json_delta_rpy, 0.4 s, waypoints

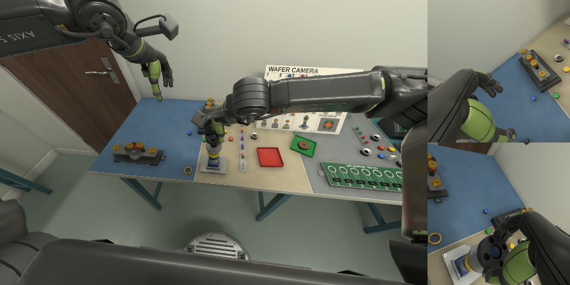R 419 39 193, -1 3 -100, 82 57 1, 53, tips 16 13 124, 24 81 125, 6 81 125, -10 43 56, -22 42 51. L 482 199 313, 0 0 -100, -100 1 0, 63, tips 15 -7 125, 24 -85 126, 6 -86 126, -10 -41 66, -22 -39 60. Base. Head 6 50. Camera 99 8 545, 63 6 -77, 10 -99 0

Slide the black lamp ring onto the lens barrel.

{"right": {"position": {"x": 0.0, "y": 0.8, "z": -26.2}, "rotation": {"roll": -0.3, "pitch": -0.3, "yaw": 0.0}, "grip": 0.40, "thumb": {"thumb_x": -1.0, "thumb_y": 15.0, "thumb_z": -2.0}, "index": {"index_x": -0.8, "index_y": -6.8, "index_z": -0.7}, "middle": {"middle_x": 0.0, "middle_y": -8.3, "middle_z": -1.8}, "ring": {"ring_x": -0.5, "ring_y": -0.5, "ring_z": 0.1}, "little": {"little_x": 0.8, "little_y": -0.8, "little_z": 0.9}}, "left": {"position": {"x": 0.0, "y": 0.1, "z": 0.0}, "rotation": {"roll": 0.2, "pitch": -0.1, "yaw": -0.5}, "thumb": {"thumb_x": -0.2, "thumb_y": 0.2, "thumb_z": 0.0}, "index": {"index_x": 0.0, "index_y": 0.2, "index_z": 0.0}, "middle": {"middle_x": 0.0, "middle_y": 0.1, "middle_z": 0.0}, "ring": {"ring_x": 0.0, "ring_y": 0.1, "ring_z": -0.5}, "little": {"little_x": 0.2, "little_y": 0.0, "little_z": 0.1}}, "base": {"forward": -0.1, "left": 0.3, "turn_left": 0.0}, "head": {"pan": -0.3, "tilt": -0.1}}
